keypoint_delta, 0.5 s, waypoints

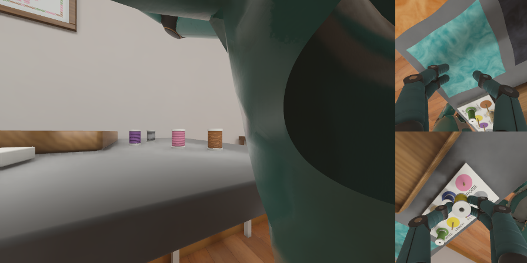R -264 -80 108, 1 100 0, 95 -1 -31, 23, tips 0 -22 145, 12 19 146, -12 19 146. L -651 -83 -56, 0 100 1, 14 -1 99, 43, tips 0 31 145, 12 -30 146, -12 -30 147. Base. Head -43 0. Camera 38, 0 0 100, 100 0 0

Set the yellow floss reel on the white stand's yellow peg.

R443501416512500495484500504t500510497i500492498m500493498 L500500500501500504499500495t500500500i500500500m500500500
